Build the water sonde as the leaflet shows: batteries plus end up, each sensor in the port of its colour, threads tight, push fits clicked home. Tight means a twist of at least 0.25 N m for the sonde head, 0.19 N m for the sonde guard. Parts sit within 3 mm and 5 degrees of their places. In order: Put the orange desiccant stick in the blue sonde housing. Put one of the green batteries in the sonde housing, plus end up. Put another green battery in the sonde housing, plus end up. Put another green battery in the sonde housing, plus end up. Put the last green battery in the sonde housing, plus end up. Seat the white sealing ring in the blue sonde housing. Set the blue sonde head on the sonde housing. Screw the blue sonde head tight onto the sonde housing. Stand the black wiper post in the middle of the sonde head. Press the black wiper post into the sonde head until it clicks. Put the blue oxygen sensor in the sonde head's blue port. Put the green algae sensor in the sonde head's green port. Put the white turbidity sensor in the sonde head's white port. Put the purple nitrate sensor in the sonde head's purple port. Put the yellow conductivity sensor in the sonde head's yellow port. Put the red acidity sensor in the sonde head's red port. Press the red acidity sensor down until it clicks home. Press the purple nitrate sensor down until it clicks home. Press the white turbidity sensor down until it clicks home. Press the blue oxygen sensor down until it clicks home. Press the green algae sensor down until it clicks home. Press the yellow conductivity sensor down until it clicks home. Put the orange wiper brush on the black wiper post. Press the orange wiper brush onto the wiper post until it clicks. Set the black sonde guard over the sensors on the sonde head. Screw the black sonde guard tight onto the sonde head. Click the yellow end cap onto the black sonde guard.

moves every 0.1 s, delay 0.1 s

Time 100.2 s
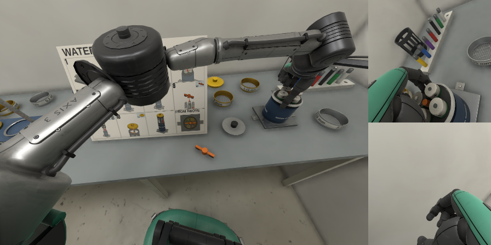C551 R541424312513582556518442579017t515524624i515570626m506543574r490540566l478539560e564477258 L582571328503600503435504424075t515499625i524409625m506408624r490460559l479460554e480525299 E513538

R503501504 L502501503499500501500l500499498
L502502503r500499498
Li500507500m500507500l500499499
hold
Lr500499499l500499499
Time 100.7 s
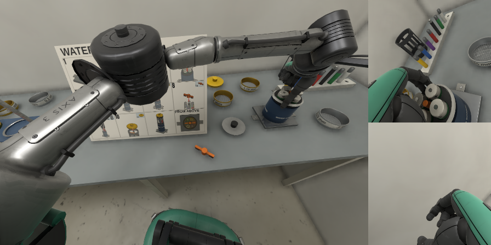C551 R542424312513582556518442579017t515524624i515570626m506543574r490540566l478539560e564477257 L582571328503600503435505424076t515501624i524411626m506410625r490458557l478459551e479525298 E513538

L501504501498500501500t500487501i500504500m500504500
L501507502496500503500t500499500i500501500m500501500r500500501l500501500
L501507502495500504500t500501500i500499500m500499500r500501501l500501501
L501505501496499503500t500501500i500498500m500498501
R502501502 L500503500t500501500i500497500m500496501
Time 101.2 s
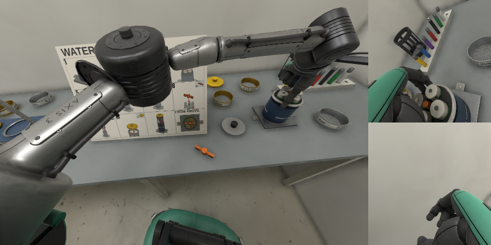C551 R541424312513582556518442579017t515524624i515570626m506543574r490540566l478539560e564477257 L582571328501600501435501424079t515504624i524410625m506411624r490458557l478460551e480525298 E513538

L500503501498500502500
L500498501m500495501
L500486500i500499501m500497501
L499474499
L499472498
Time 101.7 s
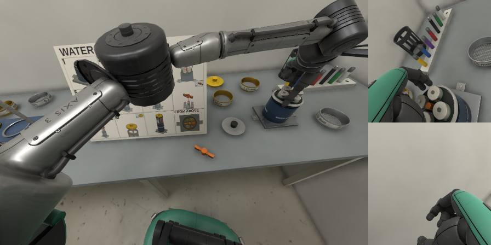C551 R542424312513582556519442580017t515524624i515570626m506543574r490540566l478539560e563477257 L582567328499600499435499424084t515505624i524406626m506406625r490459557l478460552e481524296 E513538

L499479499t500498501i500499500m500499500r500500503l500500503
Lr500501504l501501503
Lt500498500i500498499l501501506
Lr500501505
Ll500500504
